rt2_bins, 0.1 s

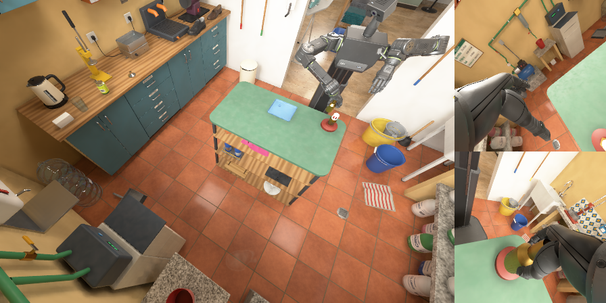R 466 -58 1061, 0 0 -100, -40 92 0, 43, tips 13 11 105, 18 67 106, 3 66 106, -10 60 102, -23 63 92. L 591 32 1349, 0 0 -100, -99 17 0, 81, tips 13 10 103, 18 -89 104, 3 -90 105, -11 -90 102, -24 -88 86. Base. Camera 1669 -403 2045, -49 -19 -85, -36 93 0

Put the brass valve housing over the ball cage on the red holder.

0 129 139 128 128 128 142 166 128 128 128 128 128 128 128 128 128 128 128 128 128 128 128 128 128 128 128 128 128 0 128 128 128 128 128 128 128 128 128 128 128 128 128 128 128 128 128 128
